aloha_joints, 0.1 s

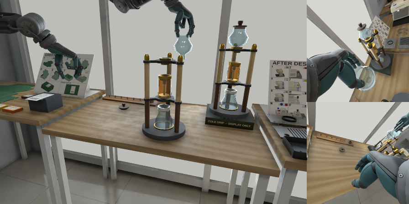R joints -9 29 -34 111 36 -54 -32, 323 -70 997, 0 0 -100, 42 91 0, 33, tips 15 23 124, 23 71 126, 6 71 126, -10 40 66. L joints 49 22 -44 67 5 -95 87, 672 303 1167, 1 3 -100, -43 -90 -3, 48, tips 14 -15 124, 25 -77 125, 6 -78 125, -11 -43 56. Torso joints 660. Base. Camera 1059 -551 1146, -51 80 -32, 84 54 1
[0.851, 0.376, -0.767, 1.162, 0.095, -1.663, 1.523, 0.50, 0.014, -0.015, 0.124, 0.025, -0.077, 0.125, 0.006, -0.078, 0.125, -0.011, -0.043, 0.056, -0.163, 0.498, -0.602, 1.945, 0.627, -0.939, -0.559, 0.35, 0.015, 0.023, 0.124, 0.023, 0.071, 0.126, 0.006, 0.071, 0.126, -0.010, 0.040, 0.066, 0.660, 0.000, 0.000, 0.000]

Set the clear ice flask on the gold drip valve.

[0.927, 0.303, -0.808, 1.147, 0.111, -1.704, 1.505, 0.35, 0.017, -0.045, 0.117, 0.022, -0.062, 0.122, 0.006, -0.063, 0.121, -0.011, -0.043, 0.055, -0.163, 0.499, -0.601, 1.947, 0.628, -0.940, -0.558, 0.35, 0.015, 0.022, 0.125, 0.023, 0.071, 0.126, 0.006, 0.071, 0.126, -0.010, 0.041, 0.065, 0.660, 0.000, 0.000, 0.000]
